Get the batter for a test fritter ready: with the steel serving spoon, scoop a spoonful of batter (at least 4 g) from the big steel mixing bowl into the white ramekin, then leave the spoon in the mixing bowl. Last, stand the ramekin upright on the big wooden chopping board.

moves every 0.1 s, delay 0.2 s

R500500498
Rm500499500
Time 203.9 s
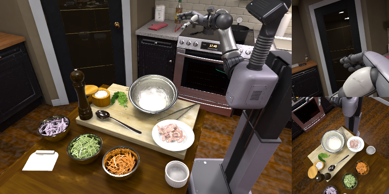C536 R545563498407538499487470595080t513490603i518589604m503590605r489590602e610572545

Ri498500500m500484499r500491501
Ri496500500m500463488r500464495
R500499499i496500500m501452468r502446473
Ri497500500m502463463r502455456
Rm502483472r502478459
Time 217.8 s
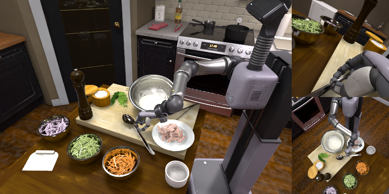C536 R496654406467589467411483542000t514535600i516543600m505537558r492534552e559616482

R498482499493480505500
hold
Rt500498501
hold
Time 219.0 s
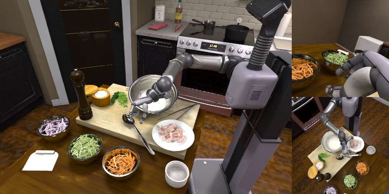C536 R493640404489574434405472484015t513520605i513559605m506536562r492534555e557616502

R497491499
hold
hold
hold
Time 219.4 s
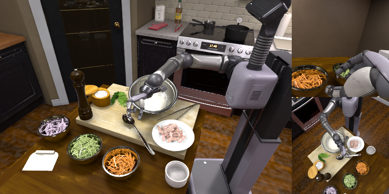C536 R492636403497569427411465470015t513520605i513559605m506536562r492534555e557617503

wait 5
R502499499
R502499498499499500500
R504497496497499498500
R507496494495499496500e499498498
R510494491493498493500e500496498
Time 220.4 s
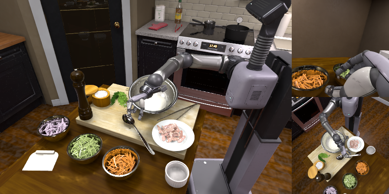C536 R492636403498568427411465470015t513520605i513559605m506536562r492534555e557617503

R512491488490498491500e500494497
R514489486488497489500e500497497
R516486484485498486500e499495495
R517484483483498484500e500495496
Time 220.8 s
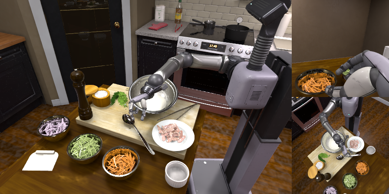C536 R496633399506559420409471472015t513520605i513559605m506536562r492534555e557616502

R516481483481499482500e500494495
R514479484480499480500e501493495
R512477485479501478500e501492495
R509476487478503476500e501492495
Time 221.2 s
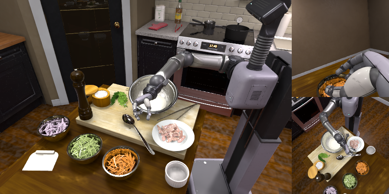C536 R501627394517542411405483474015t513520605i513559605m506536562r492534555e557614501

R505476489477505474500e501491494
R500478491476507472500
R495481494477510471500
R491485498478512470500e502489494
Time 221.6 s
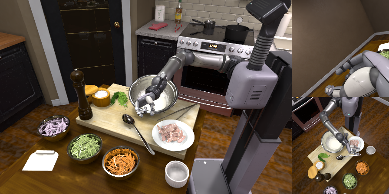C536 R504618389522512403402505479015t513520605i513559605m506536562r492534555e557612500

R487490501479514469500e502491494
R484497504481516468500e502493495
R482503507483518467500e502490493
R481510509485519467500e503489493
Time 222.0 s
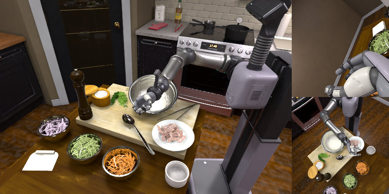C536 R500612388506481402407536487015t513520605i513559605m506536562r492534555e558608497

R482515511487520467500e503489493
R484522513489520467500e503490493
R487526516491521468500e503490494
R491530517493521469500e503491494
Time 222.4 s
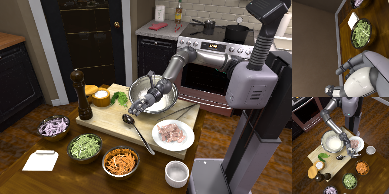C536 R492616392474468409426568497015t513520605i513559605m506536562r492534555e559605495

R495532517495520470500
R499533516497518471500
R502533516498517473500
R505531515499516475500
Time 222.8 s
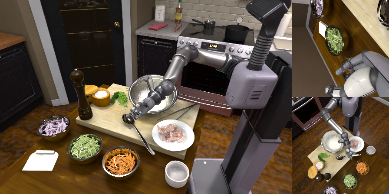C536 R488626398443476421456590505015t513520605i513559605m506536562r492534555e559602493

R508529514500514477500e502494495
R509525512500512480500e503493495
R510521510500510483500e503493496
R509517509500508486500e502495497
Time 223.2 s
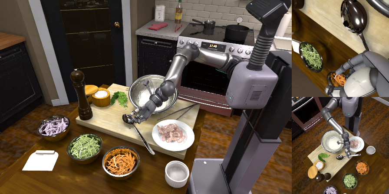C536 R489639404424497435488599510015t513520605i513559605m506536562r492534555e561599491

R508513507501506489500
R506509505501505492500
R504505502
hold
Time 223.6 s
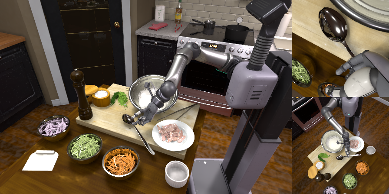C536 R491645407420509441503599511015t513520605i513559605m506536562r492534555e561598490

hold
hold
R502500501503500497500
R503501501506501494500
R504502502508502491500
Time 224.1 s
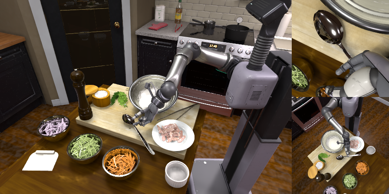C536 R491645407419511442505599511015t513520605i513559605m506536562r492534555e561598490

R505502501508502490500
R505502501508502490500
R504502501508501490500
R504502501508501491500
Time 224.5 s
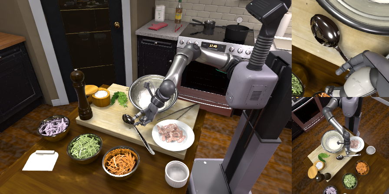C536 R492646408420522445514597518015t513520605i513559605m506536562r492534555e561598488

R504502502508502491500
R504502502508502491500
R504503502509502491500
R504507503509502490500
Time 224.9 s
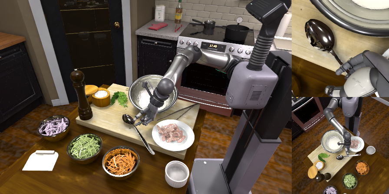C536 R493648409422536449525593527015t513520605i513559605m506536562r492534555e561600484

R504511504509502490500
R504515504508502491500
R504516505
R502515505
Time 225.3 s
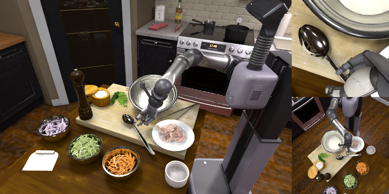C536 R495651410426550455536586536015t513520605i513559605m506536562r492534555e562602479

R501513505500500502500
R500509504499500503500
R501506502
R501502501499500501500
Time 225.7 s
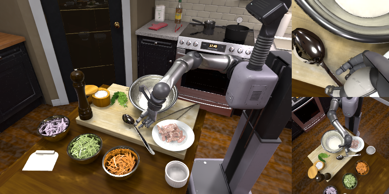C536 R495656412428555458540583539015t513520605i513559605m506536562r492534555e562605478

R501501500
hold
hold
hold
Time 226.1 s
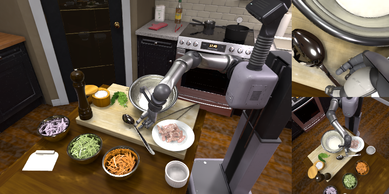C536 R495658412427553457538584538015t513520605i513559605m506536562r492534555e561605479

R499501499499500500500t500506500i500497500
R498503499498500499500i500496501
R497505498497500499500t500506500
R497505498497500499500t500505500i500495500
R497504498498500499500t500505500i501493500
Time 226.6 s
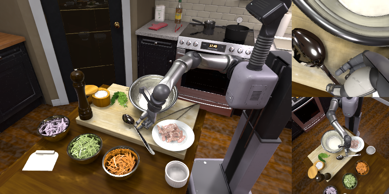C536 R494659412427553456539584537008t513525605i513556606m506536562r492534555e561606479

Rt500505500i501493500
R500501499499500499500t500505500i501494500
Rt500505500i501493500
Rt500505500i501493499
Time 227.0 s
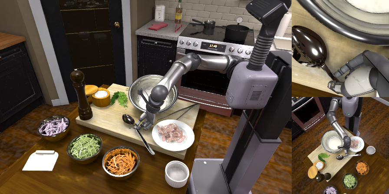C536 R494660412428553455540585535001t513530605i514550606m506536562r492534555e561607479

Rt500503499i500496499
Rt500507498i500493498m500500499r500500499
R501497500t501511496i502489496m500500497r500500497
R500495499t500505498i501495498
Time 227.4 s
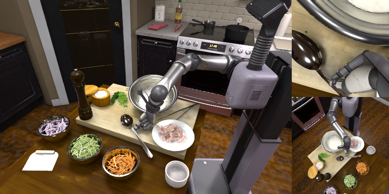C536 R493660412428553455541585534000t513534605i514544606m506536562r492534555e561608479

R499493499m500500497
R499493498m500500497r500501498
R499494499
R500496499
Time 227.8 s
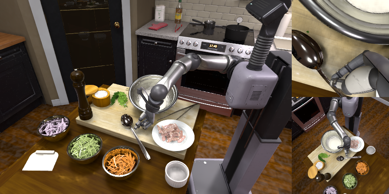C536 R493659411428553455541585534000t512535604i514543605m506537559r492534552e561607479

Ri501496499
hold
hold
hold
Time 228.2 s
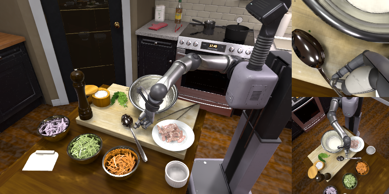C536 R493658411428553455541585534000t512535604i514544605m506537557r492535551e561607478

Rt500504499
hold
hold
hold
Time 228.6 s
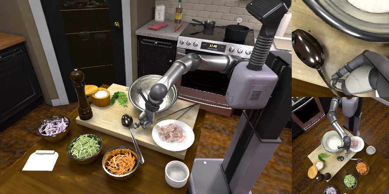C536 R493658411428553455541585534000t512535604i515544606m506537557r492535551e561607478

hold
hold
Rt500503499
Ri500496499
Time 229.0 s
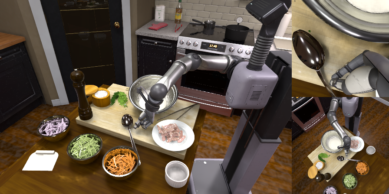C536 R493658411428553455541585534000t512535604i515544606m506537557r492535551e561607478

R499499500499501500500t501500499i500500499m500500501r500500501
R498500500499502500500t500494500i499506500m500500504r500499503
R495501500498504501500t500490500i498511500m500500505r500499504
R494501500498506501500t500491500
R492501500497507501500i499508499
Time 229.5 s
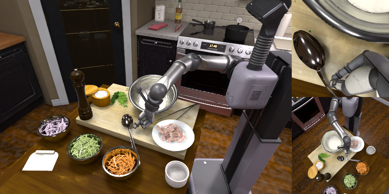C536 R492658411427552456541585533000t512532604i514544606m506536559r492534553e561608477

R492501499497507500500
R493501499497506500500
R494502499498505501500t500501500
R496502499t500501500
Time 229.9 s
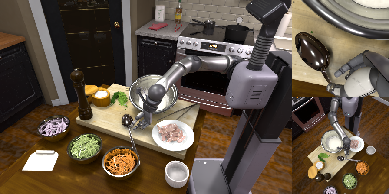C536 R489659411424551459543586528008t512524604i513554605m506537562r492534555e561609476

R497503499
hold
R499501500
hold
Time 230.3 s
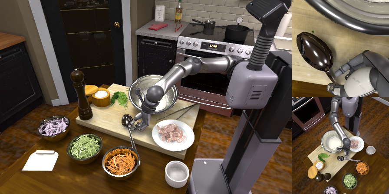C536 R487660411422550462543587524008t512525604i513554605m506537562r492534555e562611473

hold
hold
R500499499
R498499499
R496499498
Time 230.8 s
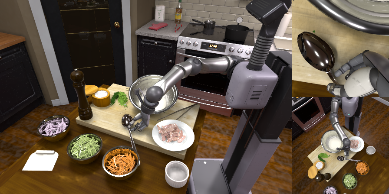C536 R487660411422550462543587524008t512525604i513554605m506537562r492534555e562612473

R496499498
hold
hold
hold
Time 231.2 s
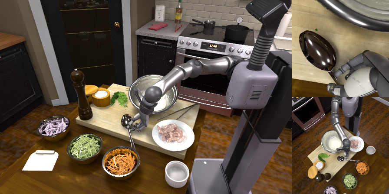C536 R485660411422550462543587524008t512525604i513554605m506537562r492534555e563613471

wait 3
R500499500
hold
hold
R501499500
hold
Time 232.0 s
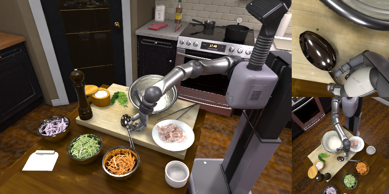C536 R485660411422550462543587524008t512525604i513554605m506537562r492534555e563613470

hold
R502497500
R504494501
R506486501
R506479501501497500500t500498500i500502500
R505479499507487503500
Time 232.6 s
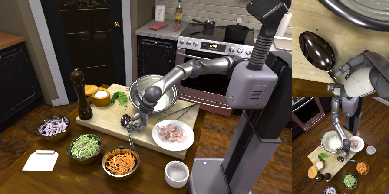C536 R486659411422550462543587524008t512525604i513554605m506537562r492534555e563613471

R502483497513475506500t500497500i499504500
R501490494520465509500
R500494493523459511500i500502500
R500497491525456512500t500499500
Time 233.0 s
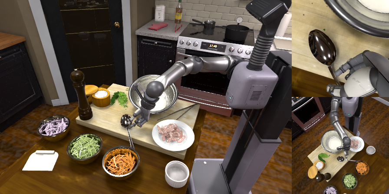C536 R487653410427550453534586539011t512523604i513557605m506537562r492534555e563609472

R499498491526455513500
R499499490527455513500
R499499490527455514500
R500500489527456514500
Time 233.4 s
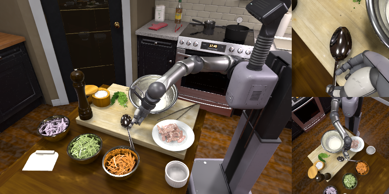C536 R487652406452559435486568572013t512522604i513558605m506537562r492534555e563608471

R500500488527456515500
R500501488528456515500
R501501487528457515500
R501502487528457516500
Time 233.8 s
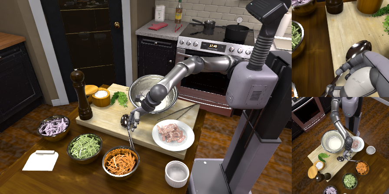C536 R488653403472571436444542571013t512522604i513558605m506537562r492534555e564608471

R502503487528458516500
R502503487529458517500
R503504486529458517500
R504505485529458518500
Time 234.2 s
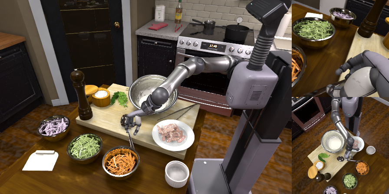C536 R488654399486586452409508541013t512522604i513558605m506537562r492534555e564608470

R504506485529460518500
R504508487526464517500
R504510490522470514500
R503512493514480509500
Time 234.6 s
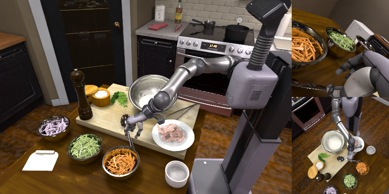C536 R489656395483596476402481491013t512522604i513558605m506537562r492534555e564609468

R502513497508489505500
R501511499
R501508500
hold
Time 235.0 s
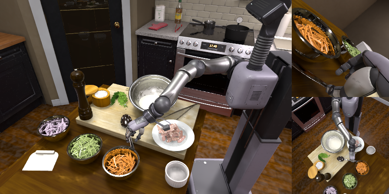C536 R490661393477597488410474465013t512522604i513558605m506537562r492534555e565611467

hold
R501500500
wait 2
R501502499
R501506499
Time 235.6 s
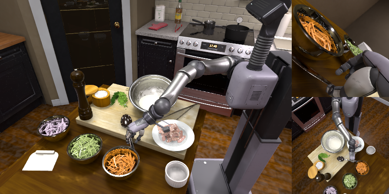C536 R490663393477597488410474465013t512522604i513558605m506537562r492534555e564612467

R501509499
R501510499
R501510499t501504499i500496499m500500499
R501509499t501502500i500498500m499500500
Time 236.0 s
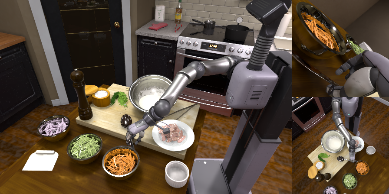C536 R490665393477597488410474465013t512522604i513558605m506537562r492534555e565613466

R501508500t500503500i500497500
R500506500t501506499i501495499m500500498r500500498
Rt500499500i499500500m500500501r500500501
Rt500501500i500498500m501500500r500500501
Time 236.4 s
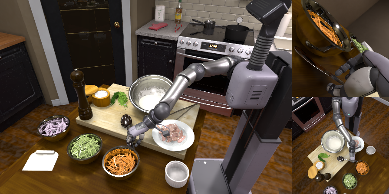C536 R490668392477597488410474465009t513524604i513556605m505536562r492534555e565615466

Rt499497501i499503501m500500502
Rt500501501i500498501
Rt500503500i500496500
Rt500504500i500495500
Rt500501500i500497499
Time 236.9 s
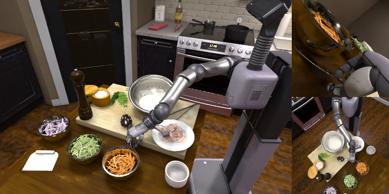C536 R490669392477597488410474465006t513526604i513554606m505536563r492534556e565616465

Rt500505499i501494498m500500499r500500499
Rt500499500i500499500
Rt500504499i501496499
Rt500507498i501493498m500500497r500500498
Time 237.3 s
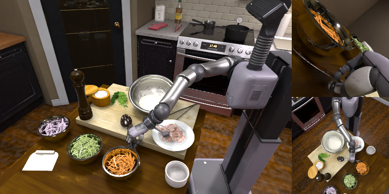C536 R490669392477597488410474465001t513529604i513548605m505536562r492534555e565616465

Rt500501501i500501501m500500501r500500501
Rt501500500i500501500m500500501r500500501
Rt500502499i500498499m500500499r500500499
Rt500503499
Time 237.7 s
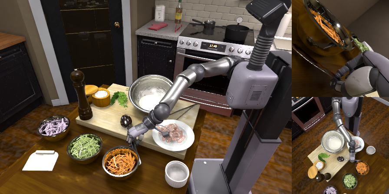C536 R490669392477597488410474465000t513532604i514546605m505536561r492534555e565616465

Rt500503499i501496499m500500497
Ri500498500m500500497r500500498
Rr500500498
Rt500501500m500500498r500500498
R501498500m500500498r500501498
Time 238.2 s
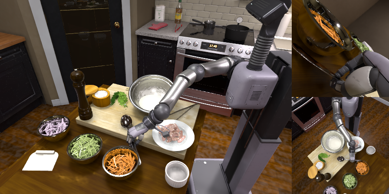C536 R490669392477597488410474465000t513533603i514544604m505537558r492534553e565616465

R501496500i500499500m500500499
R501493500t500501500
R501490500
R501487500
R501485500m500500501r500500501
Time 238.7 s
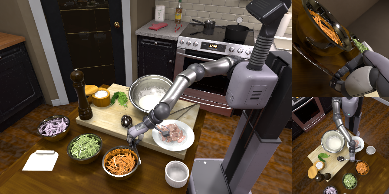C536 R490668392477597488410474465000t513532603i514544605m505537557r492535550e565616466

R501485500500499500500t500501500i500500501
R503487501501498500500t500499500i500501500m500500502r500500502
R505489503502498500500
R509492505504496499500t500500501i500499499m500500502
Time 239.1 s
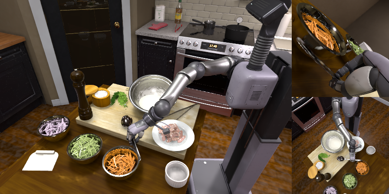C536 R490664392477597488410474465000t513532604i514545605m505537557r492535551e565613466

R513496507506495498500i500502500r500499501
R514498508507493498500r500499501
R515499509508493498500i500500501m500500501
R514499510508493499500t500500499i499502500r500500501
